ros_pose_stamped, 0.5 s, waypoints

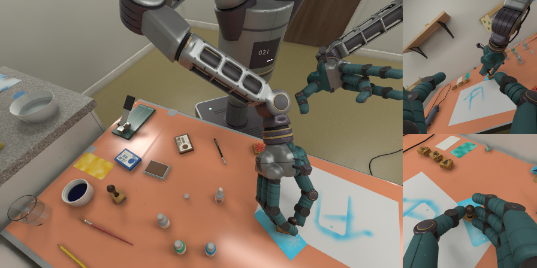R 867 -306 78, 75 -10 -65, -13 -99 0, 18, tips 0 -25 232, 37 18 234, 0 22 235, -37 18 234. L 621 -40 252, 75 -66 5, -53 -64 -56, 128, tips 0 80 232, 37 -164 207, 0 -76 235, -37 -164 207. Camera 937 -599 685, -60 19 -77, 33 94 -2
right_pose: {position: {x: 0.8673, y: -0.3064, z: 0.0782}, orientation: {x: 0.907, y: -0.058, z: 0.415, w: 0.028}}
right_gripper: {position: 0.0184}
right_thumb: {thumb_x: 0.0000, thumb_y: -0.0249, thumb_z: 0.2323}
right_index: {index_x: 0.0368, index_y: 0.0176, index_z: 0.2339}
right_middle: {middle_x: 0.0000, middle_y: 0.0218, middle_z: 0.2352}
right_ring: {ring_x: -0.0368, ring_y: 0.0176, ring_z: 0.2343}
left_pose: {position: {x: 0.6214, y: -0.0405, z: 0.2517}, orientation: {x: 0.545, y: -0.424, z: 0.722, w: 0.047}}
left_gripper: {position: 0.1276}
left_thumb: {thumb_x: 0.0000, thumb_y: 0.0795, thumb_z: 0.2321}
left_index: {index_x: 0.0368, index_y: -0.1638, index_z: 0.2069}
left_middle: {middle_x: 0.0000, middle_y: -0.0764, middle_z: 0.2345}
left_ring: {ring_x: -0.0368, ring_y: -0.1638, ring_z: 0.2068}

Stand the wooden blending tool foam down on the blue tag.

right_pose: {position: {x: 0.8666, y: -0.3088, z: 0.0770}, orientation: {x: 0.907, y: -0.059, z: 0.415, w: 0.028}}
right_gripper: {position: 0.0029}
right_thumb: {thumb_x: 0.0000, thumb_y: -0.0220, thumb_z: 0.2312}
right_index: {index_x: 0.0369, index_y: 0.0167, index_z: 0.2339}
right_middle: {middle_x: 0.0000, middle_y: 0.0168, middle_z: 0.2332}
right_ring: {ring_x: -0.0369, ring_y: 0.0167, ring_z: 0.2343}
left_pose: {position: {x: 0.6215, y: -0.0405, z: 0.2515}, orientation: {x: 0.545, y: -0.425, z: 0.722, w: 0.048}}
left_gripper: {position: 0.1277}
left_thumb: {thumb_x: 0.0000, thumb_y: 0.0798, thumb_z: 0.2322}
left_index: {index_x: 0.0369, index_y: -0.1638, index_z: 0.2076}
left_middle: {middle_x: 0.0000, middle_y: -0.0768, middle_z: 0.2345}
left_ring: {ring_x: -0.0369, ring_y: -0.1638, ring_z: 0.2071}
